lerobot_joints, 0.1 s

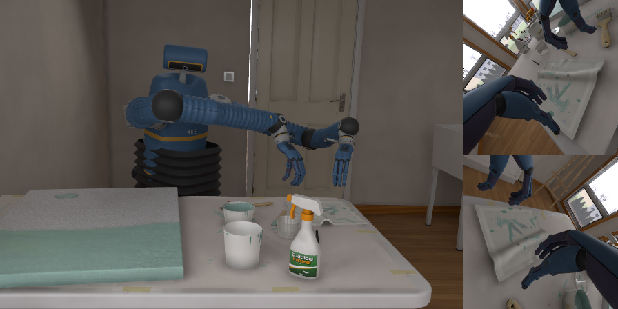R joints 110 27 -103 110 63 -82 96, 718 5 114, -6 -1 -100, 98 -17 -6, 55, tips 15 7 144, 23 76 143, 6 77 142, -10 78 137. L joints 76 39 -57 89 86 -73 -23, 837 173 103, 0 -1 -100, -42 91 -1, 56, tips 15 -6 144, 23 -77 142, 6 -77 142, -10 -78 137. Torso joints 239. Camera 1716 -1379 567, -68 71 -21, 72 69 2
{"right_j1.pos": 110.2, "right_j2.pos": 26.9, "right_j3.pos": -103.2, "right_j4.pos": 109.5, "right_j5.pos": 63.1, "right_j6.pos": -82.3, "right_j7.pos": 95.7, "right_grip.pos": 47, "right_thumb_x.pos": 15.3, "right_thumb_y.pos": 6.5, "right_thumb_z.pos": 144.0, "right_index_x.pos": 23.1, "right_index_y.pos": 76.4, "right_index_z.pos": 142.6, "right_middle_x.pos": 5.9, "right_middle_y.pos": 76.8, "right_middle_z.pos": 142.0, "right_ring_x.pos": -10.4, "right_ring_y.pos": 77.7, "right_ring_z.pos": 137.4, "left_j1.pos": 75.7, "left_j2.pos": 39.2, "left_j3.pos": -56.6, "left_j4.pos": 89.2, "left_j5.pos": 86.1, "left_j6.pos": -73.0, "left_j7.pos": -23.2, "left_grip.pos": 48, "left_thumb_x.pos": 15.2, "left_thumb_y.pos": -6.1, "left_thumb_z.pos": 143.7, "left_index_x.pos": 23.1, "left_index_y.pos": -77.0, "left_index_z.pos": 142.2, "left_middle_x.pos": 5.8, "left_middle_y.pos": -76.9, "left_middle_z.pos": 142.1, "left_ring_x.pos": -10.3, "left_ring_y.pos": -77.7, "left_ring_z.pos": 137.4, "t1.pos": 238.6}

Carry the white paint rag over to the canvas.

{"right_j1.pos": 109.2, "right_j2.pos": 24.0, "right_j3.pos": -103.9, "right_j4.pos": 108.5, "right_j5.pos": 58.8, "right_j6.pos": -81.9, "right_j7.pos": 99.0, "right_grip.pos": 48, "right_thumb_x.pos": 15.3, "right_thumb_y.pos": 6.1, "right_thumb_z.pos": 143.9, "right_index_x.pos": 23.1, "right_index_y.pos": 76.5, "right_index_z.pos": 142.7, "right_middle_x.pos": 5.9, "right_middle_y.pos": 76.4, "right_middle_z.pos": 142.1, "right_ring_x.pos": -10.4, "right_ring_y.pos": 77.5, "right_ring_z.pos": 137.4, "left_j1.pos": 75.8, "left_j2.pos": 38.3, "left_j3.pos": -56.4, "left_j4.pos": 86.7, "left_j5.pos": 88.4, "left_j6.pos": -74.2, "left_j7.pos": -28.8, "left_grip.pos": 48, "left_thumb_x.pos": 15.1, "left_thumb_y.pos": -6.1, "left_thumb_z.pos": 143.8, "left_index_x.pos": 23.1, "left_index_y.pos": -77.3, "left_index_z.pos": 142.2, "left_middle_x.pos": 5.8, "left_middle_y.pos": -77.0, "left_middle_z.pos": 142.1, "left_ring_x.pos": -10.3, "left_ring_y.pos": -77.5, "left_ring_z.pos": 137.4, "t1.pos": 237.7}
